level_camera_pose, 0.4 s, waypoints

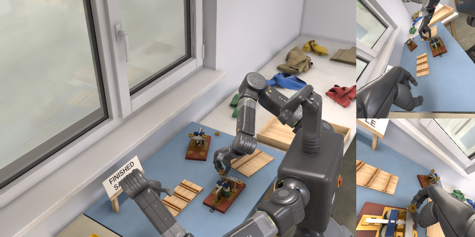R 145 1069 1241, 1 100 0, -56 0 83, 12, tips 5 35 122, 23 63 125, 6 60 123, -10 43 56, -22 42 51. L -114 975 956, 0 100 1, -25 1 -97, 17, tips 15 -24 124, 15 -69 126, 7 -43 74, -10 -40 66, -21 -40 59. Base. Camera 1167, -2 54 84, 100 4 0
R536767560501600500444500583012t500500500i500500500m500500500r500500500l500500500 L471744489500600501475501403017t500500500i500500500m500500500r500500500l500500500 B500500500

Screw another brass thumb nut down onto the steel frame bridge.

R536767559500600500504500600014t500498500i500502500r500501500l500501500 L471744488500600501475501403017m500500499
